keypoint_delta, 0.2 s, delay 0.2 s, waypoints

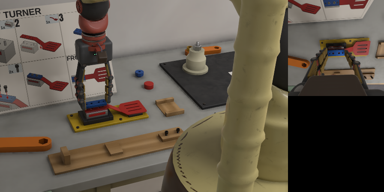R -119 701 1175, 0 100 -2, 92 1 38, 63. Camera 1594, 2 51 86, 100 -3 0

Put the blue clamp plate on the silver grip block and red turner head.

R500508500510500504490500496
